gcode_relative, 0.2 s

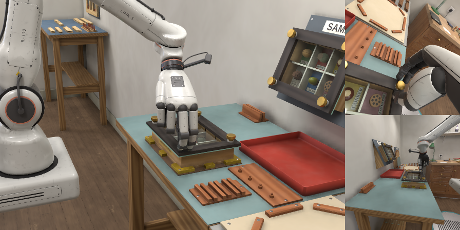R 472 -141 92, -1 1 -100, -23 -97 0, 31, tips 21 40 177, 33 93 178, 9 93 177, -14 57 93, -30 55 84. Base. Camera 14 -1145 555, 37 87 -33, 92 -39 1

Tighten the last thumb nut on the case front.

G91 G1 X-1.3 Y0.1 Z0.1 A0.1 B0.0 C22.2 S31.4
M100 (ring) 0.2 -0.3 1.2
